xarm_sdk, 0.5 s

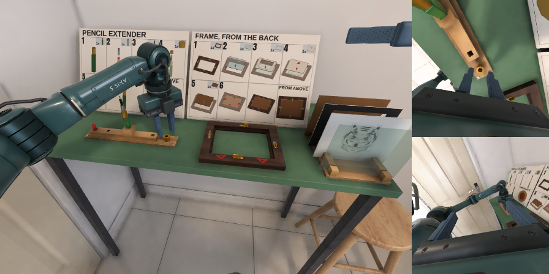R 402 -158 342, 10 99 -7, 98 -11 -18, 110. L 573 198 47, 0 -1 -100, 74 -68 1, 31. Base. Camera 115 12 389, 78 11 -61, 14 -99 0
right.set_servo_cartesian([402.1, -157.6, 342.4, -110.8, -78.7, 14.6])
right.set_gripper_position(850)
left.set_servo_cartesian([573.4, 197.7, 46.6, 179.7, 0.3, 47.4])
left.set_gripper_position(237)
base.move(0.0, 0.0, 0.0)

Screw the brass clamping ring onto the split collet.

right.set_servo_cartesian([402.3, -157.4, 342.3, -110.9, -78.7, 14.6])
left.set_servo_cartesian([573.3, 198.2, 20.4, 180.2, 0.4, 47.5])
